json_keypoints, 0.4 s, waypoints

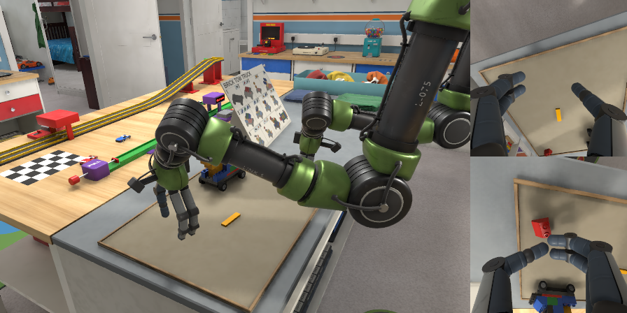R 419 7 53, 11 8 -99, -44 90 2, 0, tips 0 -9 129, 12 7 131, -12 8 131. L 453 450 120, 0 0 -100, 99 -17 0, 73, tips 0 45 145, 12 -44 147, -12 -44 147. Base. Camera -46 802 533, 62 -67 -41, -74 -67 -3
{"right": {"points": [405.7, -2.2, 172.1, 423.2, -1.9, 53.0, 414.3, 16.1, 53.4], "thumb": [0.0, -8.6, 129.2], "index": [11.5, 7.2, 130.9], "middle": [-11.5, 8.1, 130.9]}, "left": {"points": [453.8, 449.9, 239.6, 499.1, 442.2, 119.5, 407.8, 457.9, 119.8], "thumb": [0.0, 45.5, 145.2], "index": [11.5, -44.2, 146.6], "middle": [-11.5, -44.3, 146.6]}, "base": [0.0, 0.0, 0.000]}

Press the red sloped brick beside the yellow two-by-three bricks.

{"right": {"points": [405.3, -1.6, 175.4, 425.5, 0.6, 56.7, 417.3, 18.8, 57.4], "thumb": [0.0, -4.3, 127.5], "index": [11.5, 2.9, 129.1], "middle": [-11.5, 3.7, 129.2]}, "left": {"points": [453.7, 450.8, 239.2, 498.9, 443.1, 119.1, 407.9, 458.7, 119.4], "thumb": [0.0, 45.3, 145.3], "index": [11.5, -43.3, 145.8], "middle": [-11.5, -43.4, 145.8]}, "base": [0.0, 0.3, 0.000]}
